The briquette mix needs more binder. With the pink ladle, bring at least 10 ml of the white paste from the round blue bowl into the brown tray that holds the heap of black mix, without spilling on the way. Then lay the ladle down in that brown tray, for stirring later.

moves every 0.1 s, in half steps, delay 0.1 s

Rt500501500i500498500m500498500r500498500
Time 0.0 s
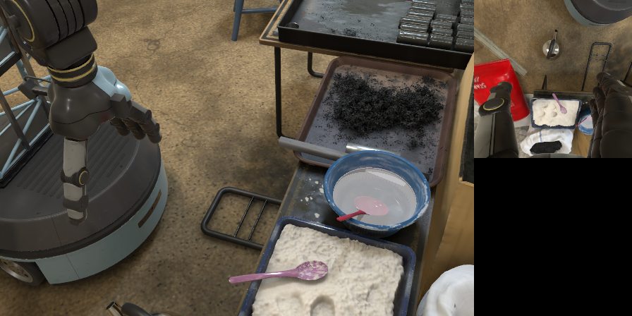C545 R435639387500600501537500593152t500408676i530590678m500590678r470590678e397468425

Rt500491495i500499499m500499499r500499499
Rt500499499i500486505m500486505r500486505
Rt500501500i500486504m500486504r500486504
Rt500504501i500486504m500486504r500486504
Rt500504501i500486503m500486503r500486503
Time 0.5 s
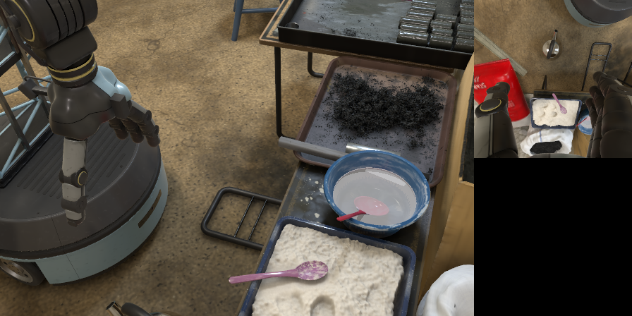C545 R436639387500600501537500593152t500405674i530580681m500580681r470580681e397468425

Rt500504502i500486503m500486503r500486503
Rt500505501i500486502m500486502r500486502
Rt500505502i500486502m500486502r500486502
Ri500486501m500486501r500486501
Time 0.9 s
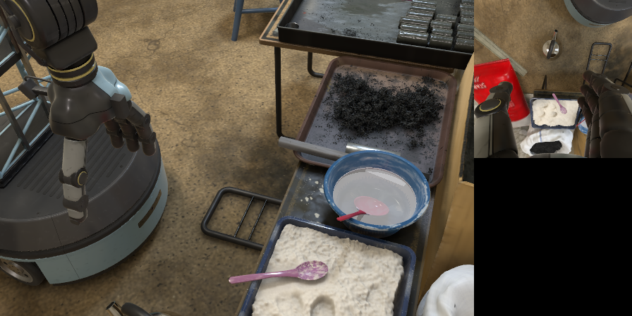C545 R436639387500600501537500593131t500410676i530564685m500564685r470564685e397468425

Rt500505502i500486501m500486501r500486501
Rt500505501i500486500m500486500r500486500
Ri500486500m500486500r500486500
Rt500502500
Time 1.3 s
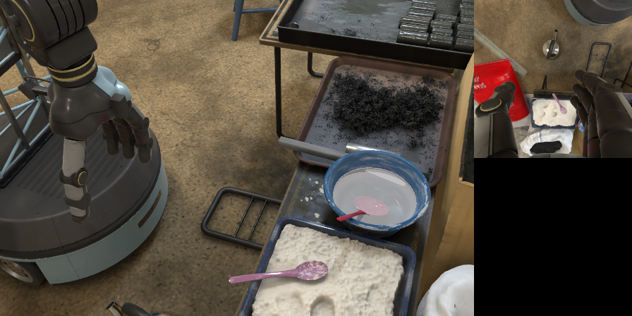C545 R436639387500600501537500593110t500415678i530548686m500548686r470548686e397468425

R504500501500502498500t500502500i500490499m500490499r500490499
R511502505498504498500t500504500i500490499m500490499r500490499
R523508509497508493500t500505501i500490499m500490499r500490499
R539512517496512489500t500505500i500490498m500490498r500490498
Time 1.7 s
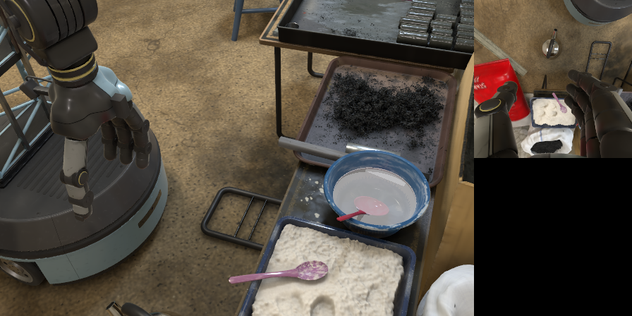C545 R436639388501600500538499593093t500418678i530535685m500535685r470535685e397468425

R554516523493518484500t500506500i500490498m500490498r500490498
R567518529492522480500t500505500i500490498m500490498r500490498
R575522533493526476500t500506501i500491498m500491498r500491498
R577522532491528475500t500507500i500491497m500491497r500491497
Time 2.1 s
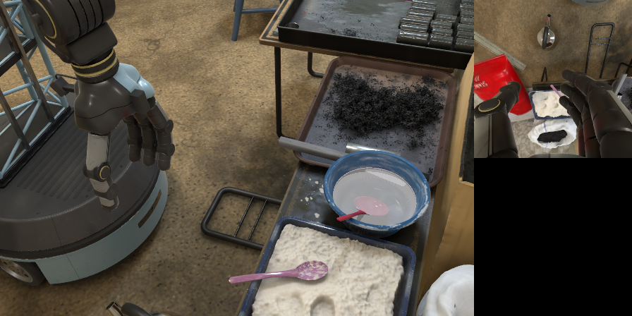C545 R447643392511599496549498587075t500425678i530523683m500523683r470523683e402469427

R581524533491528475500i500491497m500491497r500491497
R582522535491528475500t500506500i500491497m500491497r500491497
R579524532491528475500t500506500i500491497m500491497r500491497
R578524534489526475500t500506499i500491496m500491496r500491496
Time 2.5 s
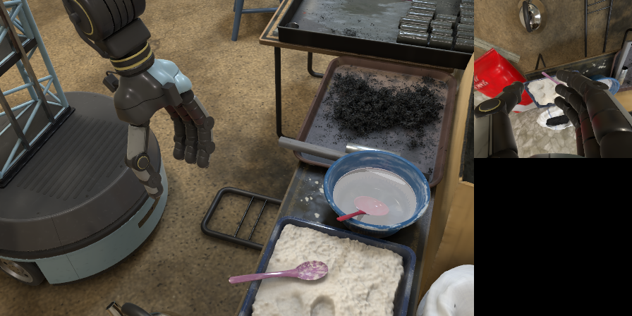C545 R464647399525596487565493576058t500432679i530513680m500513680r470513680e412472430

R580524536489526475500t500506499i500491496m500491496r500491496
R580524535492528474500t500505499i500493497m500493497r500493497e560538518
R581524533492528474500t500506499i500495497m500495497r500495497e558542515
R581524533491528475500t500506499i500496498m500496498r500496498e563546520
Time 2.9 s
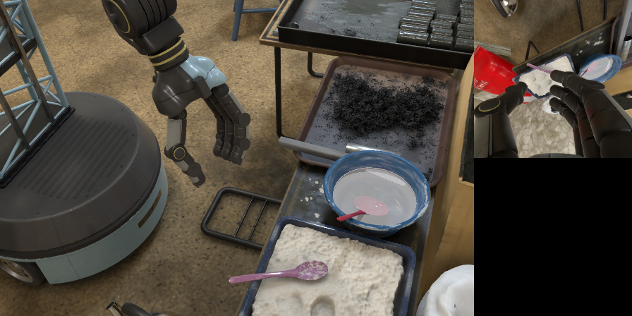C545 R480652406537589475576485563041t500438678i530503676m500503676r470503676e425479434

R582524535489528475500t500506499i500497498m500497498r500497498e568550526
R582524535489528475500t500506499i500498498m500498498r500498498
R579526532489528475500t500504499
R579526530491528475500i500499498m500499498r500499498
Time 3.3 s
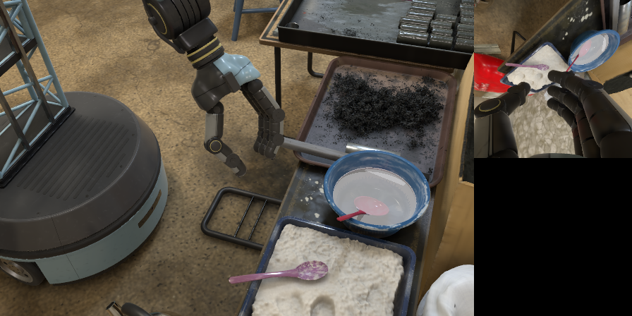C545 R497657412546580462584475548031t500445677i530499673m500499673r470499673e438489439

R579528530491528475500i500498498m500498498r500498498
R580528528489528475500i500498498m500498498r500498498e562574533
R578528528489528475500i500498498m500498498r500498498e560576534
R576530525489528475500i500498498m500498498r500498498e557578537
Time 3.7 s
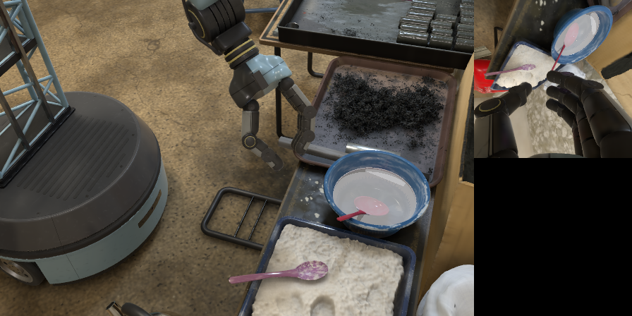C545 R513663418549570448587463532026t500447676i530497671m500497671r470497671e451502446

R575530523489528475500i500498498m500498498r500498498
R572534518491528475500i500498498m500498498r500498498
R565534511491528475500i500498498m500498498r500498498
R560538505491526475500i500499498m500499498r500499498
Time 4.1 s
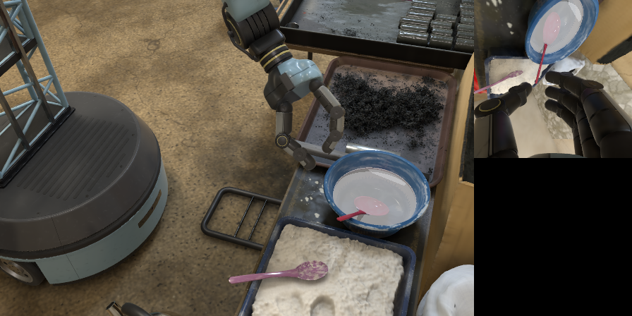C545 R529669422548558434585449518024t500447676i530495668m500495668r470495668e462518454

R549538499491524477500i500499498m500499498r500499498
R533534489492520482500i500499498m500499498r500499498
R520526486495514487500i500498498m500498498r500498498
R511518486496508491500i500498498m500498498r500498498
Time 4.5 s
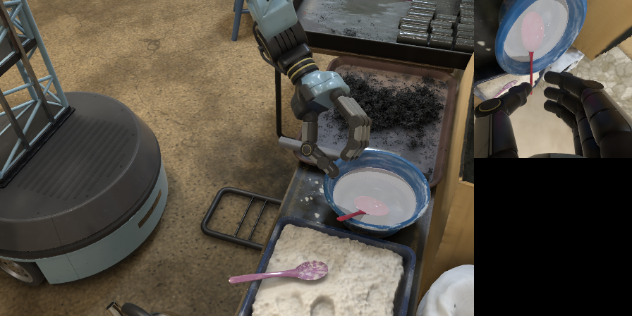C545 R539676422543547423578438506023t500447676i530493666m500493666r470493666e468535460

R506508493497504495500i500498498m500498498r500498498
R500504498i500499498m500499498r500499498
Ri500499498m500499498r500499498
Ri500499498m500499498r500499498
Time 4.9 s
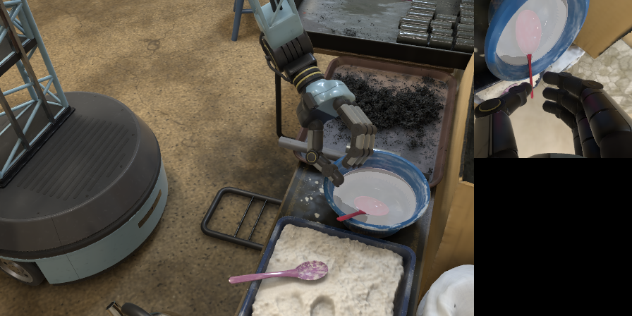C545 R540679420542544420576435504020t500447676i530491663m500491663r470491663e469541461

Ri500499498m500499498r500499498
R501500496i500499498m500499498r500499498
R498502491i500499498m500499498r500499498
R494504482e493504484
R488506473
R484510462500498500500
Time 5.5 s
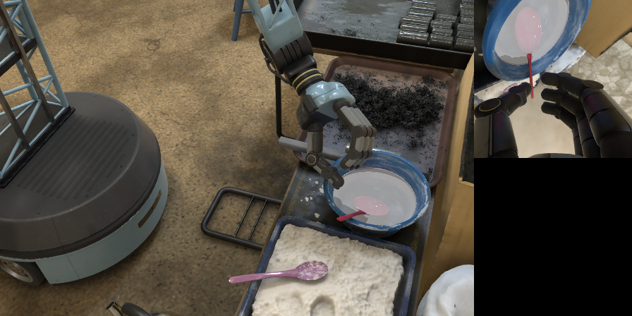C545 R540679418542544420576435504019t500447676i530489660m500489660r470489660e469541460

R480514452
R479516448
R481518447
R488516452500498500500
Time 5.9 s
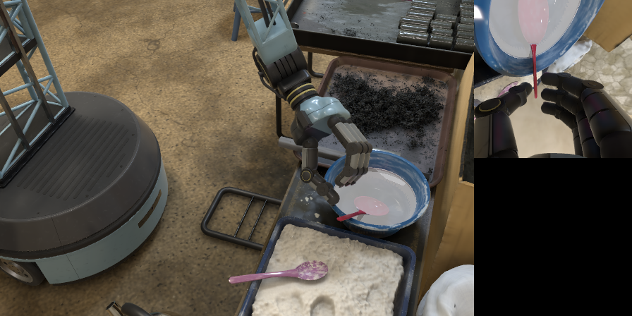C545 R536682409543544421576435505018t500447676i530489660m500489660r470489660e467543455

R493516459
R501514467
R506512473e493516486
R507510479e495514485
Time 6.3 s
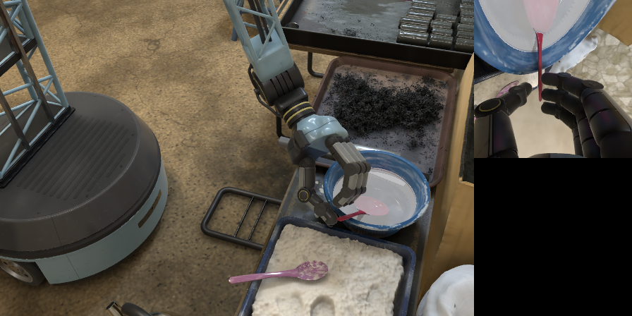C545 R535685400543544421576435506018t500447676i530489660m500489660r470489660e465546451

R505508485
R507504489
R504506493
R501502496
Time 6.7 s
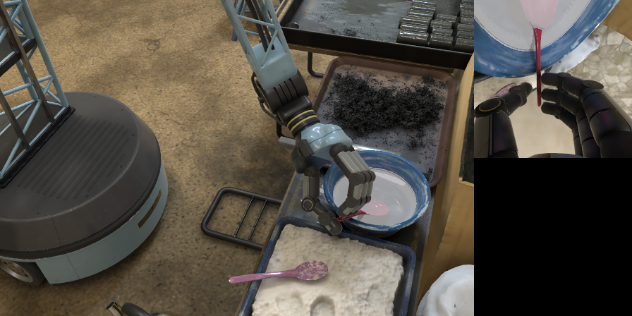C545 R536687397543544421576435505018t500447676i530489660m500489660r470489660e464548449

hold
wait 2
Rt500513500
Rt500511501
Rt500511501
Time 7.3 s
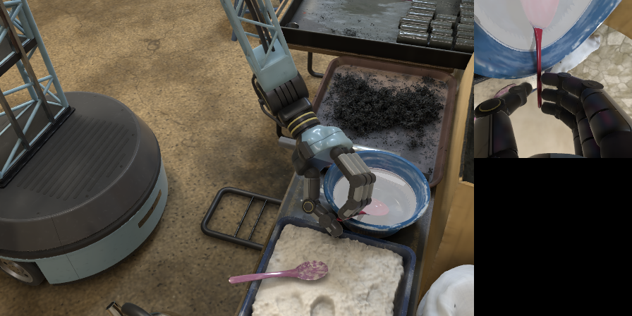C545 R536687396543544421576435506017t500449676i530489660m500489660r470489660e464549449

Rt500510500
Rt500510500
Rt500511500
Rt500510500
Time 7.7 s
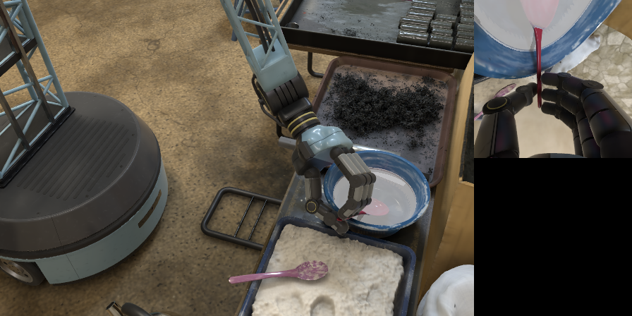C545 R536687396543544421576435506004t500462677i530489660m500489660r470489660e464549449

Rt500510499
Rt500511499
Rt500512498
Rt500512497i500499499m500499498r500499499
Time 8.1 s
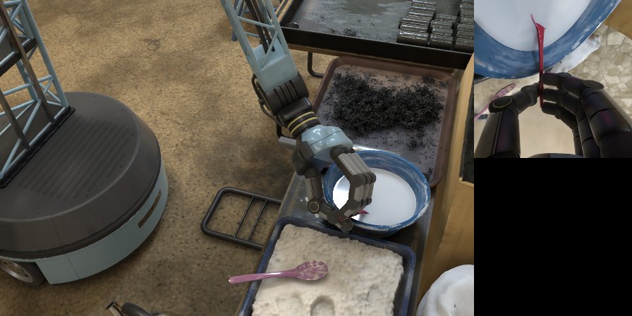C545 R536687396543544421576435506000t500470677i530490660m500490660r470490660e464549449

Rt500514496i500498498m500497497r500498498
Rt500515495i500497497m500495496r500496497
R500500500502500498500i500496497m500494496r500495496
R500500500503500497500i500494496r500494496
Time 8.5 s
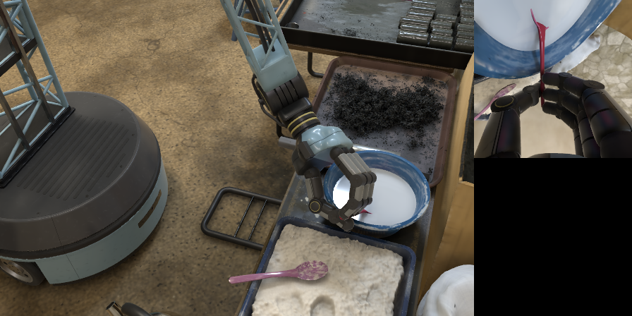C545 R536687396543544421576435506000t500473677i530491660m500491660r470491660e464549449

R500502500506498493500
R500504502509498488500
R498504502510498484500
R498506502510498484500
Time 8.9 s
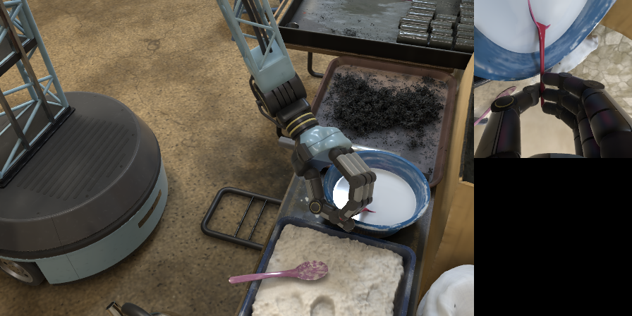C545 R536688396546544423572431503000t500473677i530491660m500491660r470491660e463548447

R496506501510496482500
R494504499509496479500
R494504499507496479500
R494504499506496481500
